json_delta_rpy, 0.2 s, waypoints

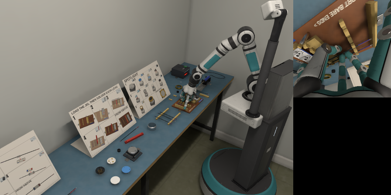R 436 283 32, 24 11 -97, 88 39 26, 14, tips 0 -15 146, 116 -38 125, 9 13 148, -8 12 147, -109 -35 131. Base. Camera -687 1547 1105, 66 -52 -53, -61 -79 1

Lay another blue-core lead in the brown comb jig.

{"arm": {"position": {"x": -0.2, "y": -0.2, "z": 0.3}, "thumb": {"thumb_x": 0.0, "thumb_y": -0.5, "thumb_z": 0.1}, "index": {"index_x": -0.2, "index_y": 0.4, "index_z": 0.3}, "middle": {"middle_x": 0.4, "middle_y": -0.1, "middle_z": 0.1}, "ring": {"ring_x": 0.4, "ring_y": -0.6, "ring_z": 0.0}, "little": {"little_x": -1.4, "little_y": -0.4, "little_z": -1.3}}, "base": {"forward": -0.1, "left": 0.0, "turn_left": 0.0}}
